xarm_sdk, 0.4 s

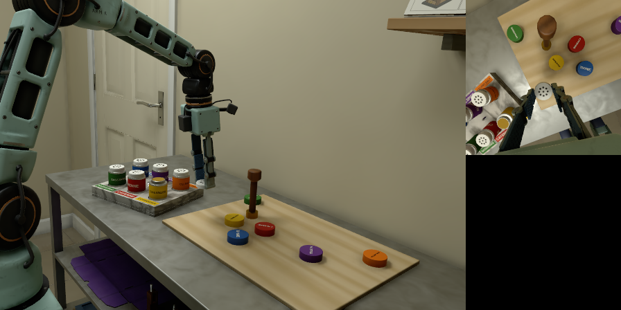R 515 95 125, 11 -2 -99, -14 -99 0, 42. Base. Camera -78 -723 450, 62 74 -25, 77 -63 5
arm.set_servo_cartesian([515.2, 94.7, 124.8, -180.0, -6.5, -8.3])
arm.set_gripper_position(257)
base.move(0.0, 0.0, 0.0)

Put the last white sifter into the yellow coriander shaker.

arm.set_servo_cartesian([484.5, 183.1, 138.9, -179.9, -6.0, 3.3])
arm.set_gripper_position(172)
